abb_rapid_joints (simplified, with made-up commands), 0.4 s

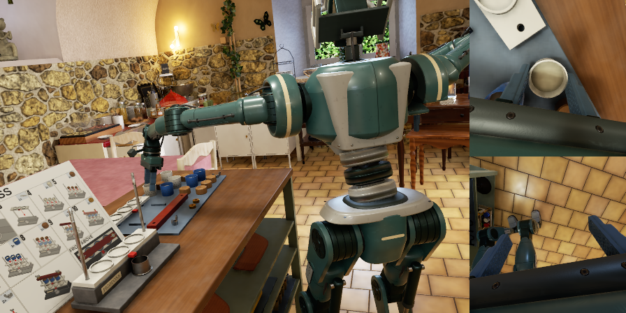R joints -29 116 18 125 102 -67 43, 349 -330 982, 0 0 -100, 0 -100 0, 110. L joints 85 68 -101 50 -96 78 -82, 436 667 906, -9 23 -97, 92 39 0, 50. Torso joints 415. Base. Camera -1025 480 1341, 96 -10 -25, -14 -98 -13
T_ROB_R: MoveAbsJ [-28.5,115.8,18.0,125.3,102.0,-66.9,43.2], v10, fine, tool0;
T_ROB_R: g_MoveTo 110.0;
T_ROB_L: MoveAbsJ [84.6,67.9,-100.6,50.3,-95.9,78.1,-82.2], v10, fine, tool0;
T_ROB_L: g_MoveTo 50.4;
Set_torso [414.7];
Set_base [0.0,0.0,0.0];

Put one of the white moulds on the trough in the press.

T_ROB_R: MoveAbsJ [-28.4,115.7,17.9,125.3,101.9,-66.9,43.1], v10, fine, tool0;
T_ROB_L: MoveAbsJ [87.7,69.0,-99.9,52.0,-97.4,81.5,-82.2], v40, fine, tool0;
T_ROB_L: g_MoveTo 41.5;
Set_base [-0.2,0.0,0.0];
